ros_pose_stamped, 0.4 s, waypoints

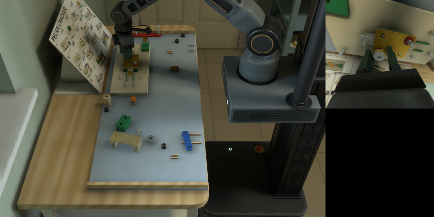R 580 -153 80, 0 0 -100, -39 92 0, 35. Base. Camera 376 1151 1025, 3 -71 -70, -100 -2 -2
pose: {position: {x: 0.5803, y: -0.1527, z: 0.0801}, orientation: {x: 0.197, y: -0.980, z: 0.001, w: 0.001}}
gripper: {position: 0.0350}
base: {forward: 0.0000, left: 0.0000, turn_left: 0.000}

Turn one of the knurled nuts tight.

pose: {position: {x: 0.5803, y: -0.1528, z: 0.0800}, orientation: {x: 0.590, y: -0.808, z: -0.002, w: 0.000}}
